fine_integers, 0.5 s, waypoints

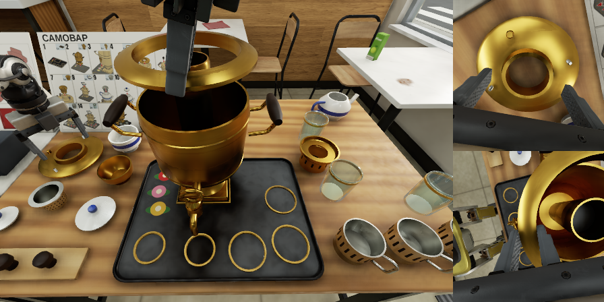R 338 54 339, -1 26 -97, 100 1 0, 25. L 524 460 53, -1 0 -100, 80 -60 -1, 102. Base. Head 0 46. Camera 120 0 442, 69 0 -72, 0 -100 0
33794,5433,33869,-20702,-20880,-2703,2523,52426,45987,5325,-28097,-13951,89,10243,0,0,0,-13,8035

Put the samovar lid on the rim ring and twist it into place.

33865,5483,28284,-20728,-20888,-2749,43,52332,46100,2886,-28114,-13946,41,7143,-6,3,0,-18,8035
